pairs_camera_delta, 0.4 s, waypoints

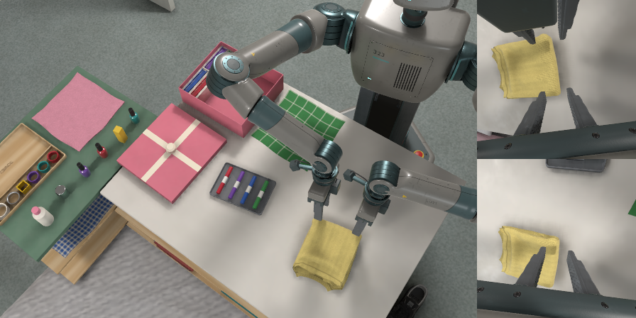R 252 152 1519, 9 61 78, 44 -73 52, 45. L 360 194 1487, -4 57 82, 44 -73 52, 44. Base. Camera 1527, -8 -45 -89

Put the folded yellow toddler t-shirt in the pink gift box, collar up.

R: position x=+4 y=+35 z=+54 rotation rx=+0.7 ry=+0.1 rz=-0.1 grip=-3 | L: position x=+4 y=+35 z=+53 rotation rx=+0.6 ry=+0.1 rz=-0.1 | base forward=+0 left=+0 turn_left=+0.0
